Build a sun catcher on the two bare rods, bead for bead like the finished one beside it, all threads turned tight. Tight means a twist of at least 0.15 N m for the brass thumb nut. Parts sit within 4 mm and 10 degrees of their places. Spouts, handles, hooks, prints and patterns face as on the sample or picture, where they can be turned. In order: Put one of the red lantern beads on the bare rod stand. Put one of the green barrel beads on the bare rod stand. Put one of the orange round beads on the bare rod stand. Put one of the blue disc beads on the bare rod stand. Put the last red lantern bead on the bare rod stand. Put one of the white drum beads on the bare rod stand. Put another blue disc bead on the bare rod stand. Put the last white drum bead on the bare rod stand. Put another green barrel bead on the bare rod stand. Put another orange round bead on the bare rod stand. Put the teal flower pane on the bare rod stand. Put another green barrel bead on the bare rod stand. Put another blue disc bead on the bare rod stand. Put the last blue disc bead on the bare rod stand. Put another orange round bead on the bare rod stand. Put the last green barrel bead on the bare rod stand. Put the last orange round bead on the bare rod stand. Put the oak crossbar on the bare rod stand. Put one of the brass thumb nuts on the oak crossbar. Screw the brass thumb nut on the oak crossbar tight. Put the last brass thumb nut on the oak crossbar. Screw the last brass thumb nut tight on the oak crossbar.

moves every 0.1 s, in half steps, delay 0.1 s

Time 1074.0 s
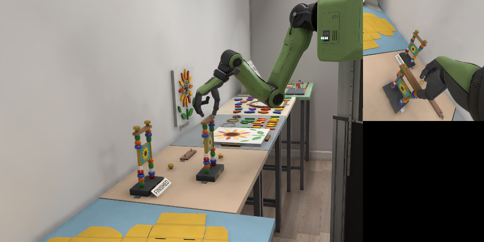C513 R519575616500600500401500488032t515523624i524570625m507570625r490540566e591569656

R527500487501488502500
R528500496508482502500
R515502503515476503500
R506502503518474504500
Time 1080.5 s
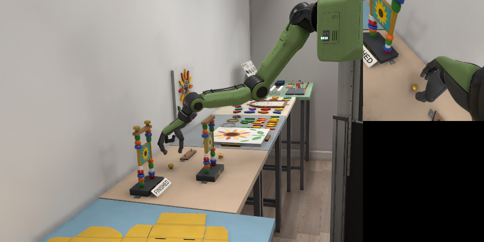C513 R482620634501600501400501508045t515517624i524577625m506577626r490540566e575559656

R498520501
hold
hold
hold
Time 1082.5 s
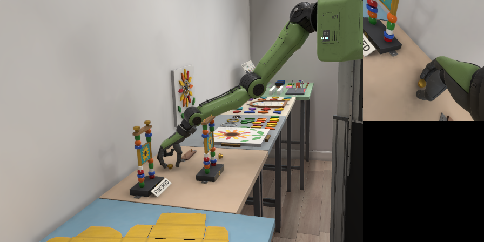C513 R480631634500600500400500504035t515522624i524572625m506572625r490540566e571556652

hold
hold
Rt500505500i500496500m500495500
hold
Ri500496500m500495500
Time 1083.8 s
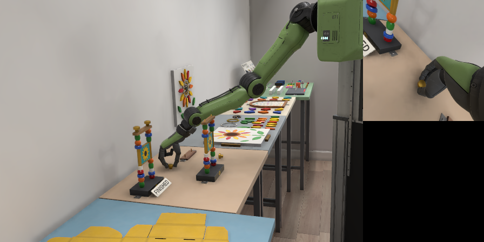C513 R480631634500600500400500504017t515531624i524564625m507562625r490540564e570556652

Rt500509498i499494499m500494499r500500497
Rr500500497
Rt501510498m499494498
Rt501511497r500500497
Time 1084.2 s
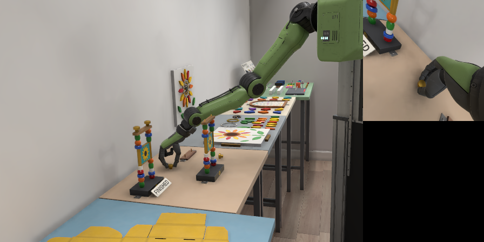C513 R480631634500600500400500504017t515530624i523563626m506562626r490540560e570556652

R499496498
R500490500r500501497
R500480500500502500500t501512497i500494498
R500470500500504500500
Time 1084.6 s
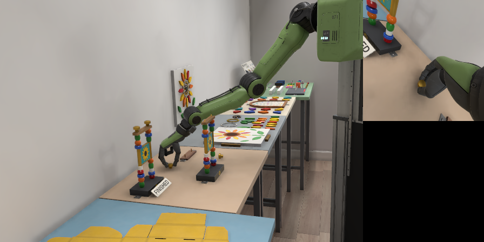C513 R480629634500600500400500505017t515531624i524563626m506562625r490541557e571557653

R500472500i499494498r500501499
Rt501512496m500494497
hold
Rt501513496i499493498r500501499
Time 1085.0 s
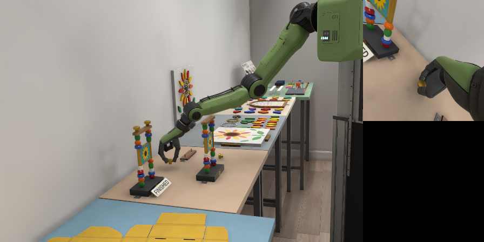C513 R480626634500600500400500506016t515531624i524564625m506561625r490542556e572557654

hold
R503486496
R503466494502502499500
R506440490
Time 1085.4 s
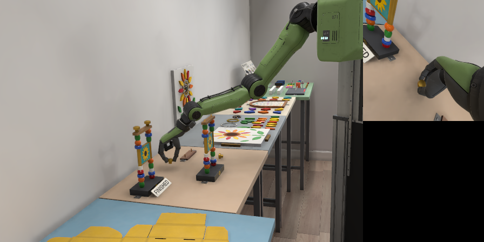C513 R480623634500600500400500507016t515531624i524564625m506561625r490543556e573558655

R508418486503504496500
R511402482
R513396481501504497500
R513396483502504499500
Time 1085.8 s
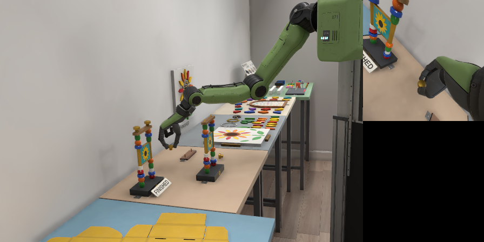C513 R482605631502600502400502509016t515531624i524564625m506561625r490543556e574559657

R513396483500504500500
R513396483500504500500
R516396484500504500500
R516396484498504501500
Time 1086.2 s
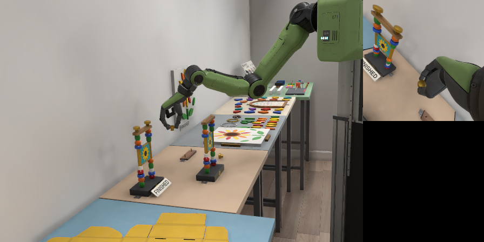C513 R485583628501600501401501512016t515531624i524563625m506561625r490543556e572557657

R516396484498504501500
R515404487498504501500
R512416489498502501500
R510436490498502501500
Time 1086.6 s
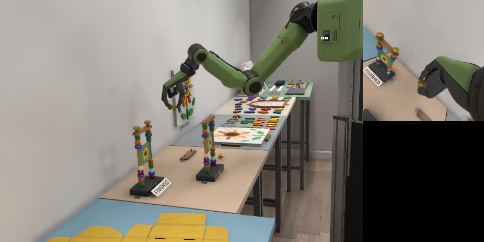C513 R488562625500600500401500514016t515531624i524563625m506561625r490543556e567553654

R508456493
R504474495
R502488499500500500500
hold
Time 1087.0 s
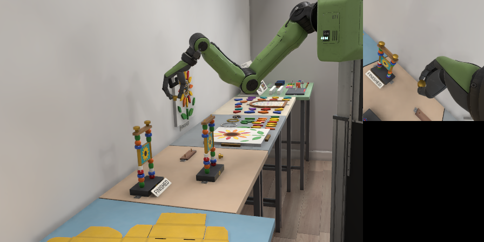C513 R489557624500600499401500515016t515531624i524563625m506561625r490543556e565551653

hold
Rt500513496i499492497m500494498
B500500498
B500500492
B500500482
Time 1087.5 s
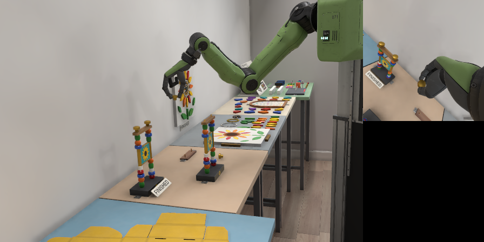C513 R489557625500600499401500515016t515531624i524563625m506562625r490543556e565551654

R502500499 B500500471
R501500502 B500500462
B500500454
B500500446
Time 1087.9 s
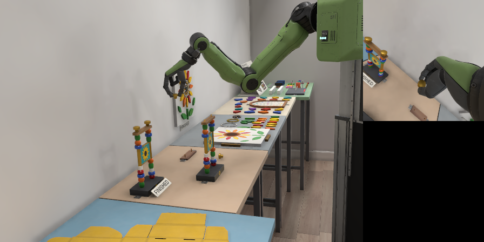C513 R490557643500600499403500525016t514531624i524563625m506562625r490543556e569551663

R501500502 B500500438
B500500431
B500500426
B500500421
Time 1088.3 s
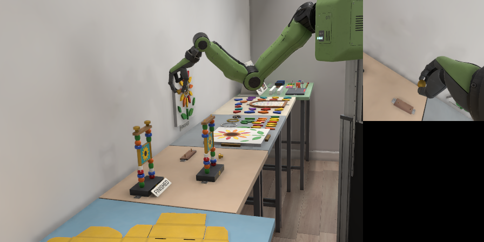C513 R496557671500600499409500541016t514531624i524563625m506562625r490543556e578551681

B500500417
B500500415
B500500414
B500500414
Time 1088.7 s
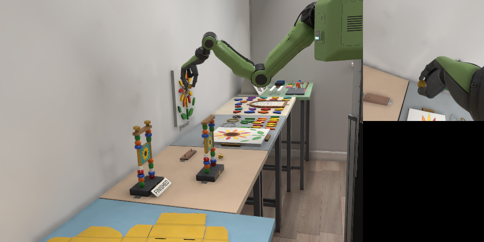C513 R511557708500600499421500561016t514531624i524563625m506562625r490543556e594551699

R501498502500502500500 B500500414
B500500416
B500500419
B500500424
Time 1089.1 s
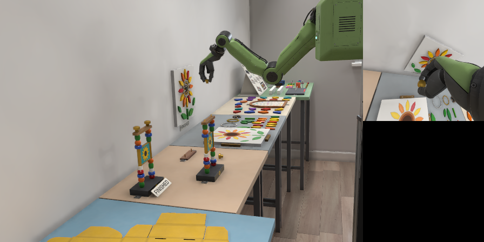C513 R536557742499600499438500579016t514531624i524563625m506562625r490543556e614551713

R501500497t502513496 B500500430
B500500436
B500500443
R499498498 B500500451
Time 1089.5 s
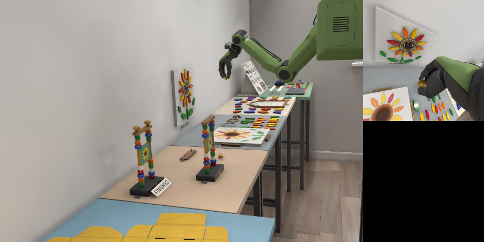C513 R562557764499600499455500589016t515531624i524563625m506562625r490543556e631551720

B500500459
B500500469
R497500499 B500500479
R497500499500498500500 B500500489
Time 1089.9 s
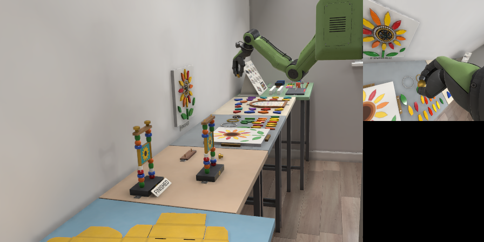C513 R579557775499600499465500594016t515531624i524563625m506561625r490543556e641551722

R496500497 B497500496
B489500500
B477500501
B464500500
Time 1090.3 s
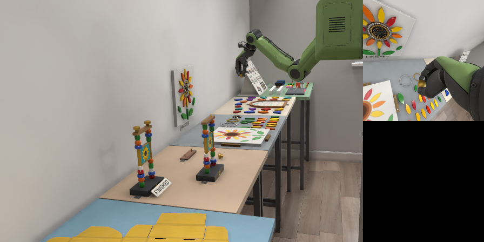C513 R582558773499600499465501594016t515531624i524563625m506561625r490543556e645551720

B452500500
B443500500
B437500500
B433500500
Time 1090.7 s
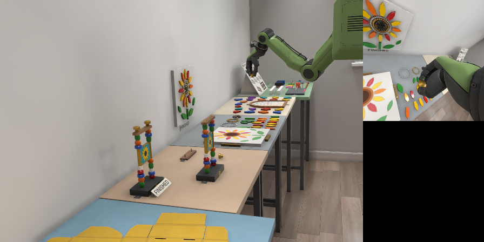C513 R599557763499600499465500594016t515531624i524563625m506561625r490543556e663551709

B431500500
B432500500
B436500499
B442500499
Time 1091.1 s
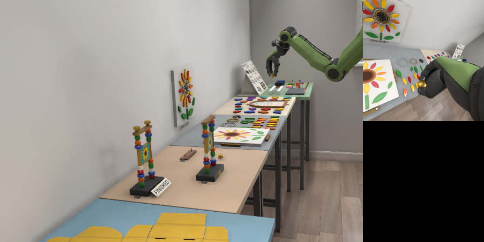C513 R623557748499600499465500594016t515531624i524563625m506561625r490543556e687551694

B451500500
B461500500
B473500500
B486500500
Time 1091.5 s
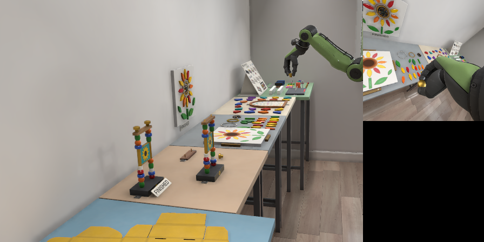C513 R639557738499600500465500594016t515531624i524563625m506561625r490543556e702551685

hold
hold
Rt503513497i498492498
hold
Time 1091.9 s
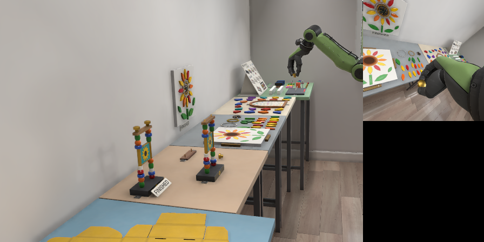C513 R640558737499600499465500594016t515531624i524563625m506561625r490543556e702551685

hold
hold
hold
Rt500513496
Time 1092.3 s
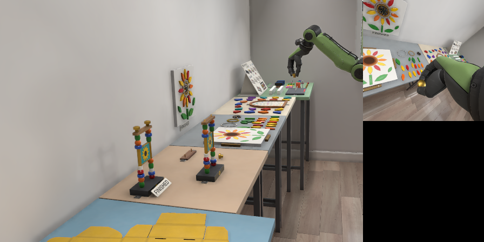C513 R641557737499600499465500594016t517531624i523564625m506561625r490543556e702551685

hold
hold
hold
B500500505
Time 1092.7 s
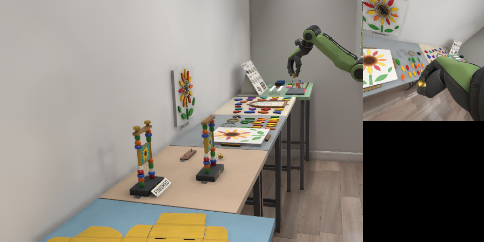C513 R640557737499600499465500594016t516531624i523563625m506561625r490543556e702551685

B500500512
B500500522
B500500531
R496500497 B500500539
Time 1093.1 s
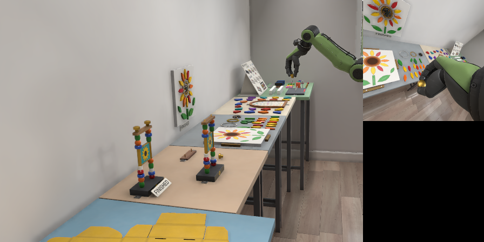C513 R634557734499600499462500592016t516531624i523563625m506561625r490543556e697551683

B500500547
B500500554
B500500561
R499498498 B500500566
